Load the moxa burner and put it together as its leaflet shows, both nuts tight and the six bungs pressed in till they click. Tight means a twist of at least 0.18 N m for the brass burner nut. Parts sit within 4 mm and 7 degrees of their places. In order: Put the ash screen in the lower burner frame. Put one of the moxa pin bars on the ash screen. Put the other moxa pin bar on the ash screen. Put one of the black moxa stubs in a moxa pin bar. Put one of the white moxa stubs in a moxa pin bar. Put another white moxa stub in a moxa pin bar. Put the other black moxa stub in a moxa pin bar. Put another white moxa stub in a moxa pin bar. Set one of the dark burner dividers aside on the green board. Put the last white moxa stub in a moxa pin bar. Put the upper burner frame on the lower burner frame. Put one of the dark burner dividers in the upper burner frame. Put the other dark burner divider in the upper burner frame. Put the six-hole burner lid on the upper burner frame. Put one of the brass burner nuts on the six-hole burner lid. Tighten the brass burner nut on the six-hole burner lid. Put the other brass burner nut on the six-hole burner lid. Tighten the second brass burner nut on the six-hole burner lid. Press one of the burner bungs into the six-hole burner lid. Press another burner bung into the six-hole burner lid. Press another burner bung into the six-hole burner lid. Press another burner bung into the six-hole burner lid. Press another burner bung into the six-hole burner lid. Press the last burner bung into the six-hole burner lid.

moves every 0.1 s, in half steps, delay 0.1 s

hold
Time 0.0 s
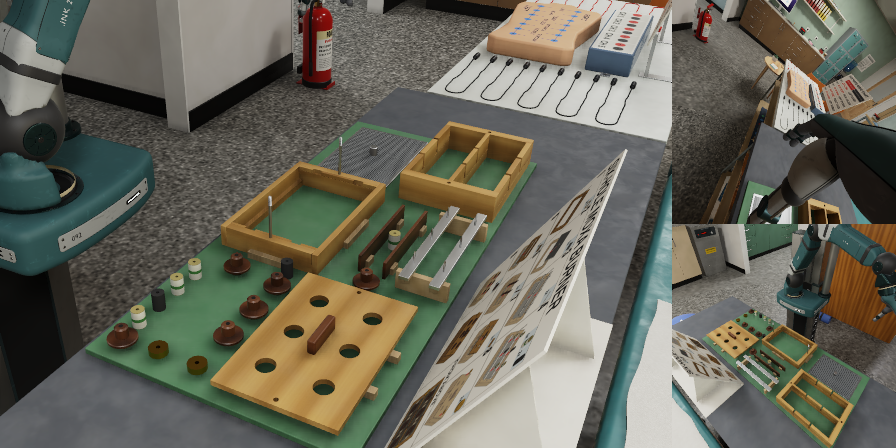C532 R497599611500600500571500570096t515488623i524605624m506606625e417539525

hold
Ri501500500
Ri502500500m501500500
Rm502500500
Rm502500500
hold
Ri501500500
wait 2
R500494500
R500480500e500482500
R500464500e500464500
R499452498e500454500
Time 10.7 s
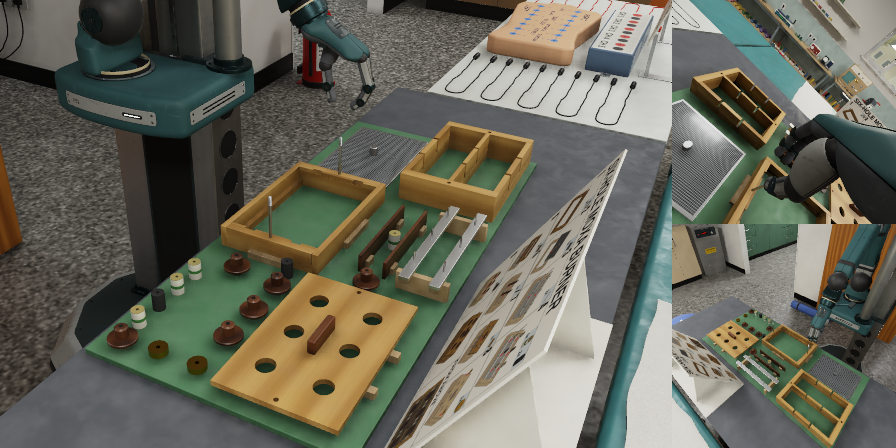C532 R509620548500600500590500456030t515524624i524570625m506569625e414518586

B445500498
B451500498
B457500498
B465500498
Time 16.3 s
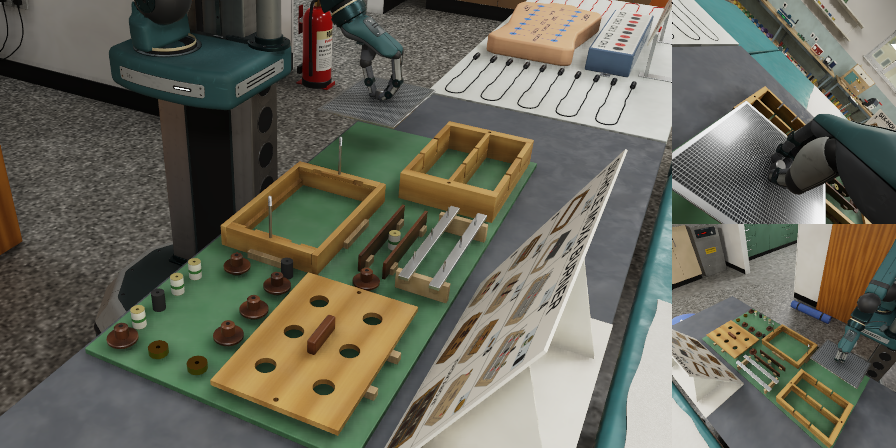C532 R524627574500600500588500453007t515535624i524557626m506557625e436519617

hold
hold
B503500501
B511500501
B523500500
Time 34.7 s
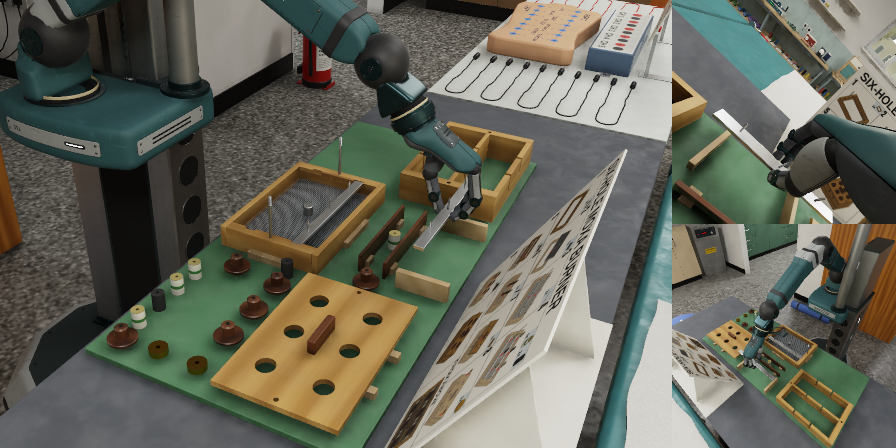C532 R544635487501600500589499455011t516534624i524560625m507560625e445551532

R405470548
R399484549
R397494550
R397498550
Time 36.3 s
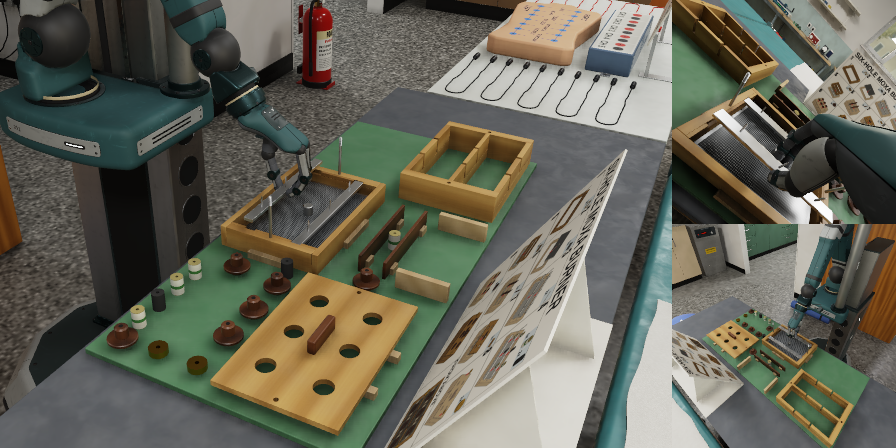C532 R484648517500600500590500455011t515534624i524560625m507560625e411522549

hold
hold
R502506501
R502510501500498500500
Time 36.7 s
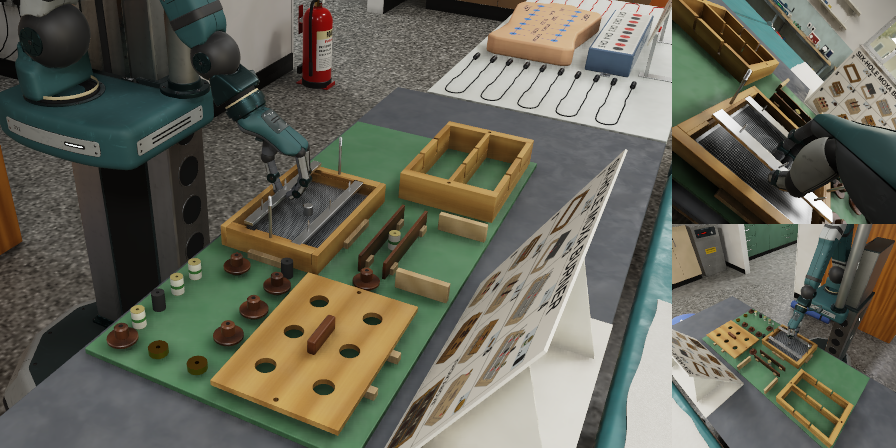C532 R484648517500600500589500455011t515533624i524560625m507560625e412523548

R502508501
R502506499
R498504501
R497504503
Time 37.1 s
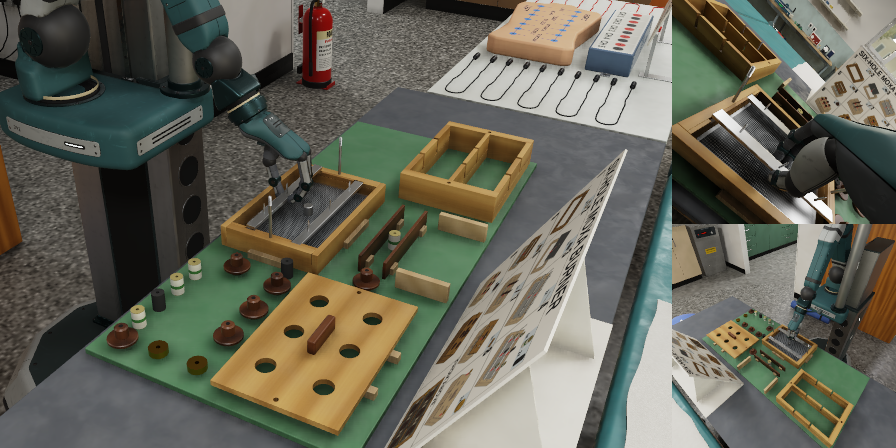C532 R484650517500600500590500456011t515533624i524560625m507560625e414523547

R498502501
R504502499
R502502499
R496502501
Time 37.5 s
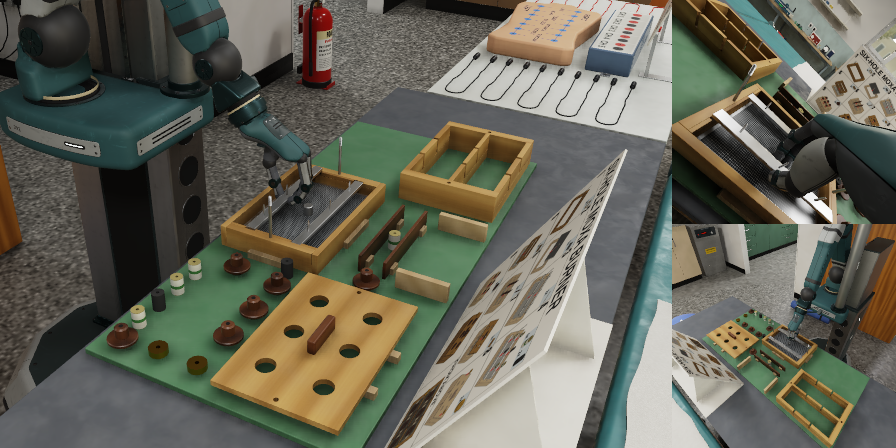C532 R485651517500600500590500456011t515533624i524560625m507560625e414524547

R496502501
R502504499
hold
R500504500
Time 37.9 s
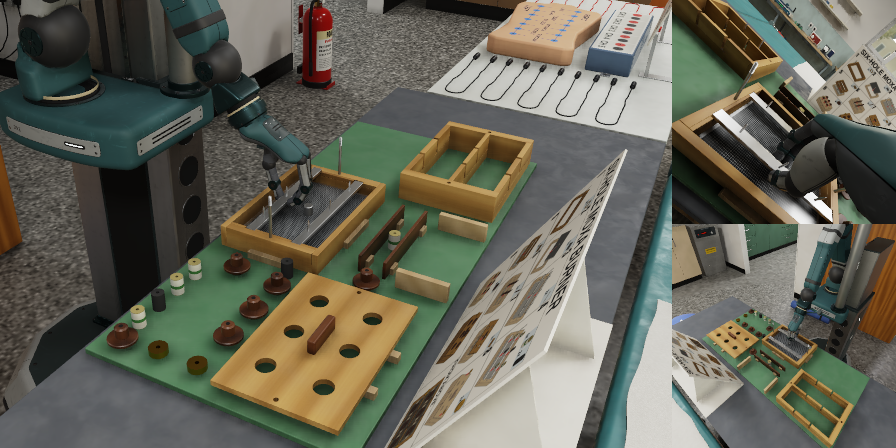C532 R484652517500600500590500456011t515533624i524560625m507560625e415524547

R498502501
hold
hold
Rt500506498i499497499m500496498
Rt501500500i500499500m500499500
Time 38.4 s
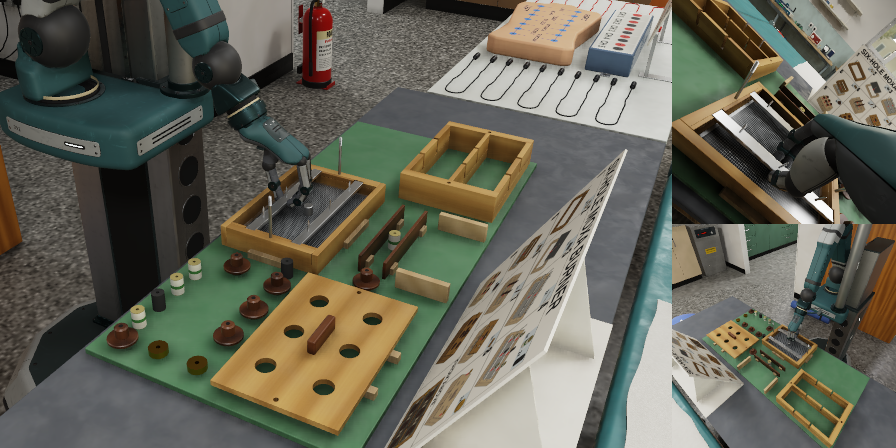C532 R484652517500600500590500456011t515533624i524560625m507560625e415524547

Rt500498500i500502500m500502500
Rt500496500i500505500m500505500
Rt500496500i500505500m500505500
Rt500497500
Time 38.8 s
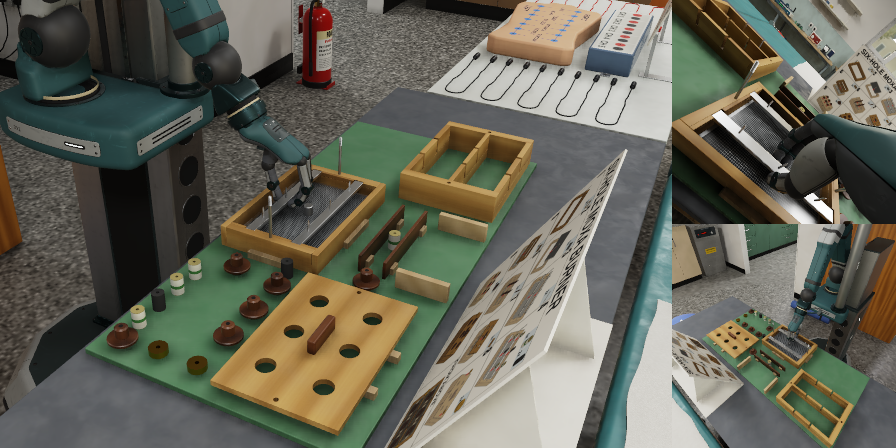C532 R484652517500600500590500456018t515530624i524563625m507563625e415524547

Ri500502500m500503500
hold
R498486499t500499500i500501500m499502500
R497462495500502500500
R487440481500506500500t500498500i500502500m500501500
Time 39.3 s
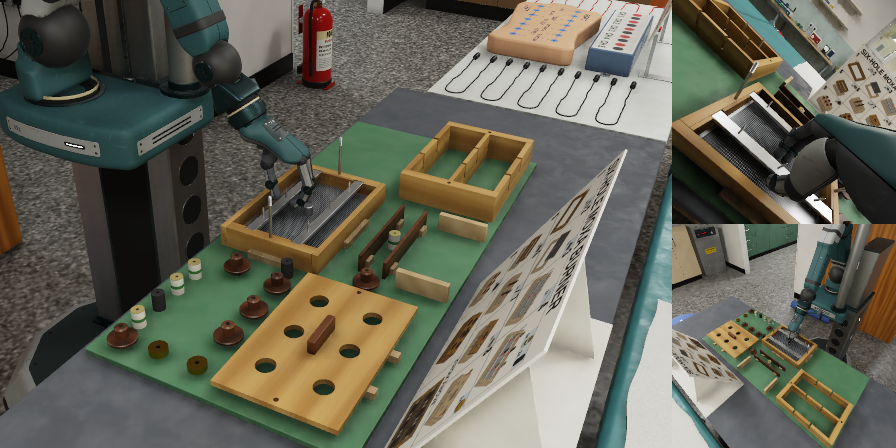C532 R484651517500600500590500456024t515528624i524566625m507566625e414524547

R475426461500512500500m500501500
R462432442500518500500
R451448424500522500500
R445468411501526502500
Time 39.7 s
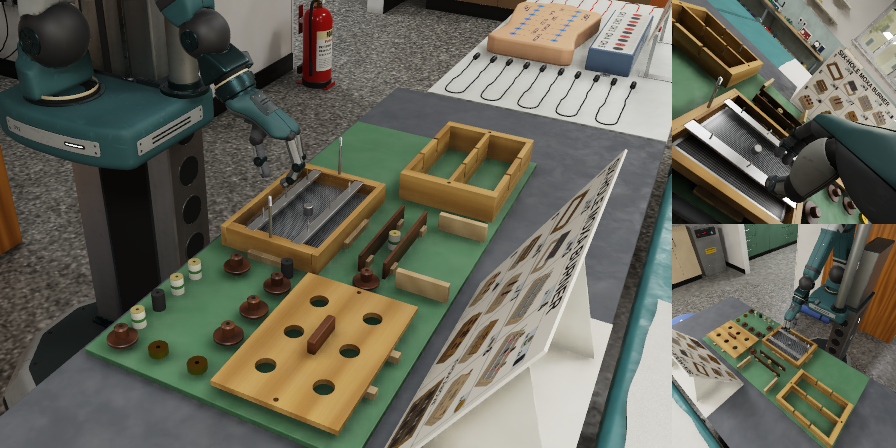C532 R479637510500600500586500449027t515526624i524568625m506568625e402519551

R440484406501528502500
R438494405500528500500
R437498403498528501500
R436502401498528501500
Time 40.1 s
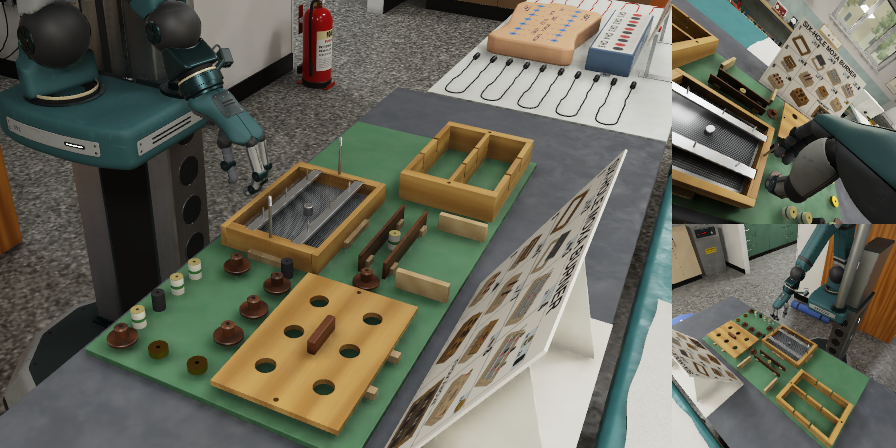C532 R468632492500600501574500432027t515526624i524568625m506568625e397518550

R435506401499526502500
R435510401499526502500
R435520403498524501500
R439536411498522501500
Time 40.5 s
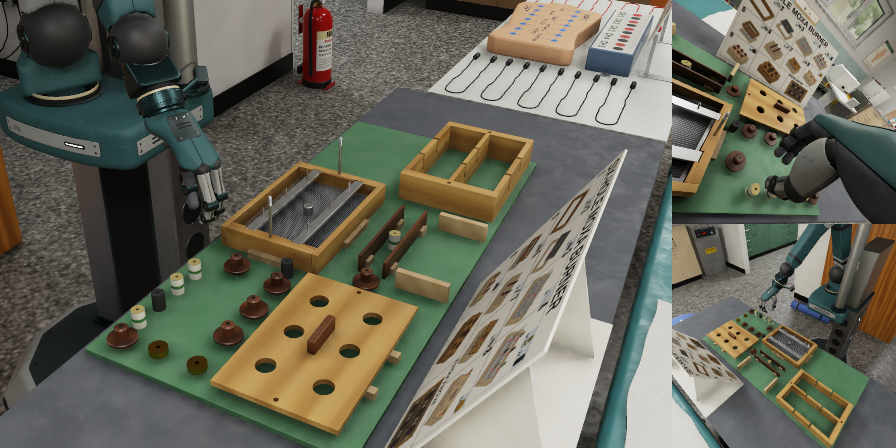C532 R455633472500600501559501419027t515526624i524568625m506568625e397520544

R447554423500518500500
R460562442500514500500
R475560467498508501500
R486544487
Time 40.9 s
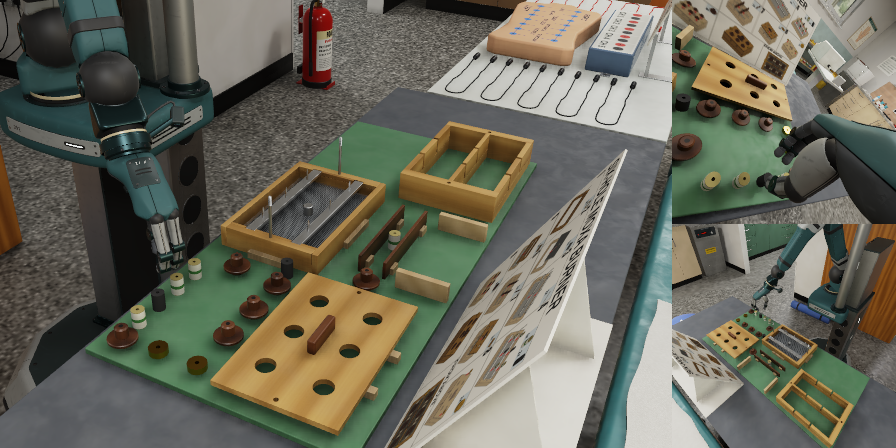C532 R445643456500600501547501412027t515526624i524568625m506568625e400524531

R493522496
hold
hold
hold
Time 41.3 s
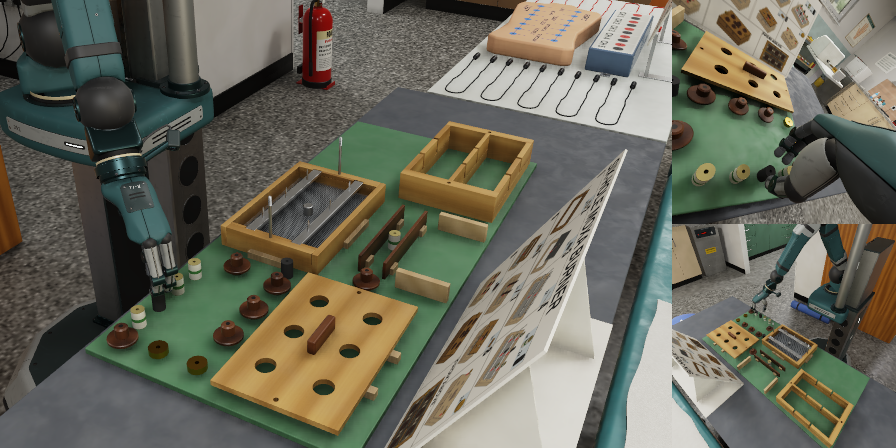C532 R444649454500600500546500411027t515526624i524568625m506568625e402527526

hold
R500522500
R500542500
R499542498
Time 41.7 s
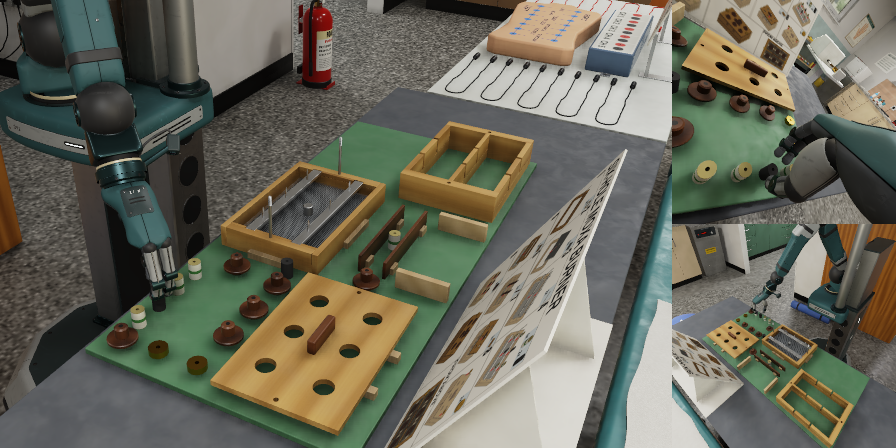C532 R444652454500600500546500411027t515526624i524568625m506568625e403527525

R500528500
R501514502
R500504500
hold
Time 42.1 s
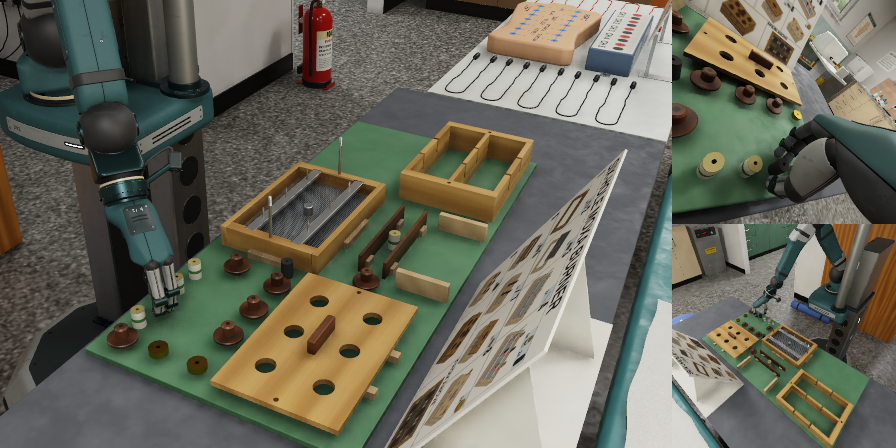C532 R444657454500600500546500411027t515526624i524568625m506568625e405531521

Rt500504501i500496501m500495500
hold
Rt500505500i500495500m500495500
Rt500506500i500493500m500494500
Rt500506500i500493500m500495500
